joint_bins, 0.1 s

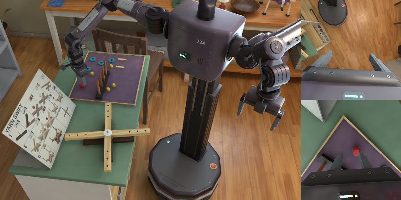R joints 78 99 -115 83 -53 6 -88, 248 -625 896, 0 1 -100, -28 -96 -1, 46. L joints 15 140 3 124 -74 51 126, 330 358 1291, 0 0 -100, 0 100 0, 110. Torso joints 852. Base. Camera 1098 418 2084, -58 -38 -72, -56 83 1

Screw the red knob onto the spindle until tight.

126 126 126 122 132 133 122 107 128 128 128 128 128 128 128 255 128 128 128 128
